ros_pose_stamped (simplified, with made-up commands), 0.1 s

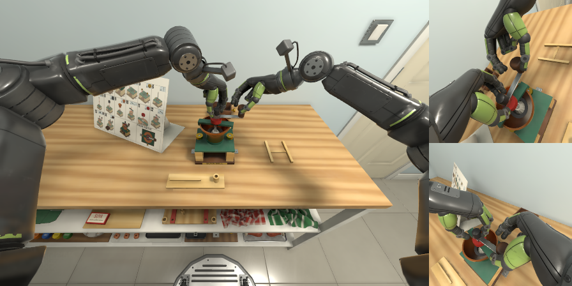R 540 -82 226, -22 60 -77, 94 34 0, 37, tips 15 21 124, 24 73 125, 6 73 126, -10 41 66, -22 39 59. L 531 -4 212, -1 1 -100, -83 56 2, 28, tips 15 -25 124, 24 -68 125, 7 -69 125, -10 -40 64, -22 -39 58. Base. Head 0 46. Camera 105 -1 498, 70 0 -72, 0 -100 0
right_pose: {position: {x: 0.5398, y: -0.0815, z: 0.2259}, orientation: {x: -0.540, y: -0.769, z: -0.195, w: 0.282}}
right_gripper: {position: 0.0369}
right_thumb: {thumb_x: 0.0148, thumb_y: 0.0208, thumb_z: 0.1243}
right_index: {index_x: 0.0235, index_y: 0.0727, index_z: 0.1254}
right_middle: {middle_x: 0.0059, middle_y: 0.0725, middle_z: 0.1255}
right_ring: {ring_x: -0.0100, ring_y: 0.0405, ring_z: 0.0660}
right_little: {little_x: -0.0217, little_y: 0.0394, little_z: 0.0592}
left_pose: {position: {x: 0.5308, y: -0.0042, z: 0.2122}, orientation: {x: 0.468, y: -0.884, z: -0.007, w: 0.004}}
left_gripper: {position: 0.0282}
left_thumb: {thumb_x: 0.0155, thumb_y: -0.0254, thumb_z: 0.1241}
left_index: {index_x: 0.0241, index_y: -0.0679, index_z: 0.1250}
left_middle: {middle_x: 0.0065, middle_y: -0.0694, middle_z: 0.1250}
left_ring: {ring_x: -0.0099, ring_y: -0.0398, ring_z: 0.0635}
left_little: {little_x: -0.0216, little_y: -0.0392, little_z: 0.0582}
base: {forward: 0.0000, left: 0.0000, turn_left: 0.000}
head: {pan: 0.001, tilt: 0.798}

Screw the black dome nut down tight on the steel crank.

right_pose: {position: {x: 0.5399, y: -0.0815, z: 0.2258}, orientation: {x: -0.540, y: -0.769, z: -0.195, w: 0.281}}
right_gripper: {position: 0.0363}
right_thumb: {thumb_x: 0.0153, thumb_y: 0.0213, thumb_z: 0.1249}
right_index: {index_x: 0.0240, index_y: 0.0726, index_z: 0.1254}
right_middle: {middle_x: 0.0059, middle_y: 0.0725, middle_z: 0.1256}
right_ring: {ring_x: -0.0100, ring_y: 0.0406, ring_z: 0.0658}
right_little: {little_x: -0.0211, little_y: 0.0395, little_z: 0.0586}
left_pose: {position: {x: 0.5310, y: -0.0063, z: 0.2130}, orientation: {x: 0.634, y: -0.773, z: -0.001, w: 0.004}}
left_gripper: {position: 0.0209}
left_thumb: {thumb_x: 0.0155, thumb_y: -0.0294, thumb_z: 0.1241}
left_index: {index_x: 0.0240, index_y: -0.0639, index_z: 0.1250}
left_middle: {middle_x: 0.0067, middle_y: -0.0661, middle_z: 0.1253}
left_ring: {ring_x: -0.0100, ring_y: -0.0406, ring_z: 0.0657}
left_little: {little_x: -0.0208, little_y: -0.0393, little_z: 0.0601}
head: {pan: 0.002, tilt: 0.798}
